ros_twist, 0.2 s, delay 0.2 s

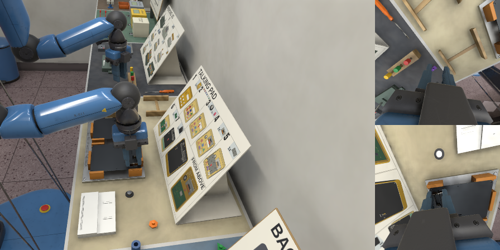R 471 -176 52, 9 -2 -100, -100 1 -9, 24. L 449 265 105, 3 1 -100, -72 -70 -3, 28. Base. Camera 420 -825 667, 25 77 -58, 97 -22 12

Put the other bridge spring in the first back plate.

right_twist: {linear: {x: -0.006, y: -0.008, z: -0.006}, angular: {x: 0.02, y: 0.04, z: 0.00}}
right_gripper: {position: 0.000}
left_twist: {linear: {x: 0.000, y: 0.000, z: 0.000}, angular: {x: 0.00, y: 0.00, z: 0.00}}
left_gripper: {position: 0.028}
cmd_vel: {linear: {x: 0.000, y: 0.000}, angular: {z: 0.00}}
